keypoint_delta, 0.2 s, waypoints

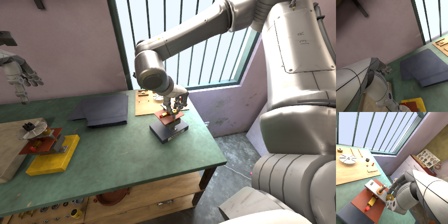R 26 340 408, 1 100 2, 74 -2 67, 16, tips 16 35 134, 26 66 136, 7 67 135, -11 43 70. L -445 220 364, 0 100 0, 46 0 -89, 104, tips 9 10 133, 25 -112 135, 6 -113 135, -11 -113 131. Base. Head -27 41. Camera 495, 0 65 76, 100 0 0

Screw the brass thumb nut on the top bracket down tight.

R498500502509499515495500480t502518494i498490497m500492496r500500497 L500500500500499499500499499 B500500500
